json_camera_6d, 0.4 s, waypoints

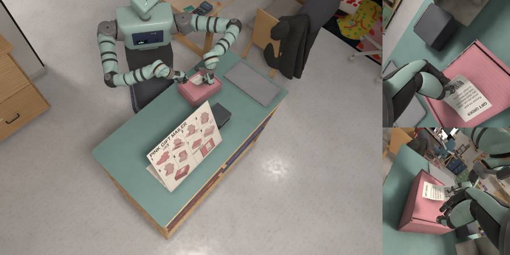R -56 -266 1570, 12 42 90, 97 -23 -2, 9, tips 13 29 104, 18 50 105, 4 50 105. L 76 -273 1603, -41 3 91, -56 -80 -23, 0, tips 13 -33 104, 17 -41 105, 3 -42 103. Base. Camera 2239, 5 -46 -89
{"right": {"position": [-0.056, -0.266, 1.570], "rotation": [-0.198, -0.875, 0.441, 0.973, -0.231, -0.022], "gripper": 0.009, "thumb": [0.013, 0.029, 0.104], "index": [0.018, 0.050, 0.105], "middle": [0.004, 0.050, 0.105]}, "left": {"position": [0.076, -0.273, 1.603], "rotation": [-0.718, 0.605, -0.344, -0.560, -0.796, -0.231], "gripper": 0.000, "thumb": [0.013, -0.033, 0.104], "index": [0.017, -0.041, 0.105], "middle": [0.003, -0.042, 0.103]}, "base": [0.000, 0.000, 0.000]}

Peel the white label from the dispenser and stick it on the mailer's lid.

{"right": {"position": [-0.056, -0.266, 1.570], "rotation": [-0.198, -0.875, 0.441, 0.973, -0.231, -0.021], "gripper": 0.009, "thumb": [0.013, 0.028, 0.104], "index": [0.018, 0.050, 0.106], "middle": [0.004, 0.050, 0.106]}, "left": {"position": [0.082, -0.254, 1.621], "rotation": [-0.718, 0.605, -0.344, -0.562, -0.796, -0.228], "gripper": 0.000, "thumb": [0.013, -0.043, 0.100], "index": [0.017, -0.035, 0.102], "middle": [0.004, -0.038, 0.101]}, "base": [0.000, 0.000, 0.001]}
